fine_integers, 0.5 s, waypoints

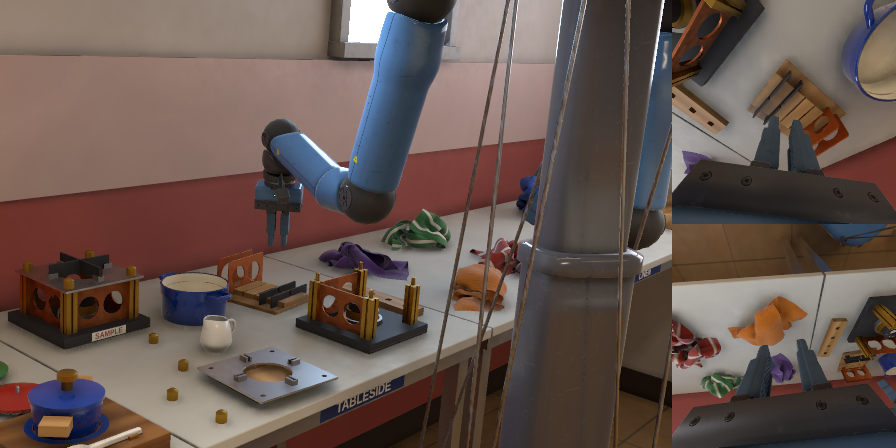R 417 -211 229, 32 28 -91, -67 74 0, 34. L 513 328 150, 16 -5 -99, 31 95 0, 16. Base. Camera -1261 707 613, 94 -27 -23, -26 -96 7
41674,-21139,22886,-9746,25460,2113,3370,51268,32783,15017,4627,29366,-420,1575,0,0,0

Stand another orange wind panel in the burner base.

41683,-21138,22868,-9770,25470,2137,3370,60259,36987,11695,11290,27617,-969,1875,1,-3,0
